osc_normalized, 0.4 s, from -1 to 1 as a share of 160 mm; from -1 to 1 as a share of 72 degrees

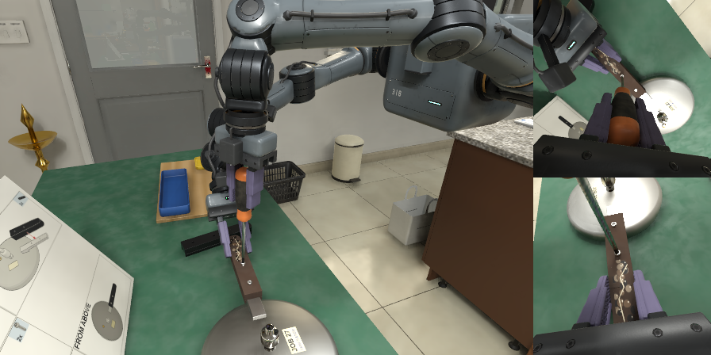R 664 132 55, 8 70 -71, 99 -11 0, 33. L 661 179 208, 5 0 -100, -50 86 -3, 30. Base. Camera 827 650 499, -36 -81 -45, -91 41 0

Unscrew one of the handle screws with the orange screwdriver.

[0.000, 0.000, 0.000, 0.000, 0.000, 0.000, 1.00, -0.003, 0.001, 0.052, 0.022, 0.001, -0.362, 1.00, 0.000, 0.000, 0.000]
